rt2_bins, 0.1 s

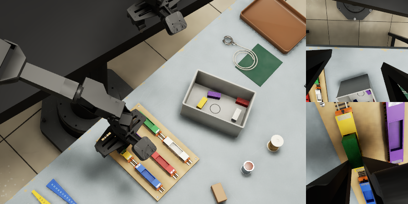R 487 -163 48, 15 2 -99, -17 99 -1, 14. L 279 74 195, 0 0 -100, 6 100 0, 66. Camera 869 -449 1366, -31 30 -90, 59 81 7

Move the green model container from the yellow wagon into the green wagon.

0 128 131 133 129 127 127 199 128 128 128 128 128 128 0
